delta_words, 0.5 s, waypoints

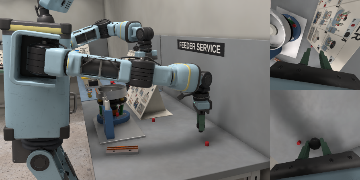R 258 437 1026, -1 100 -1, 2 1 100, 34. L 48 249 1335, 0 100 0, 92 1 39, 31. Base. Camera 494, -2 24 97, 100 6 0

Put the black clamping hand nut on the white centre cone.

R left 146 up 95 away 93 ccw 28 close 34 L right 0
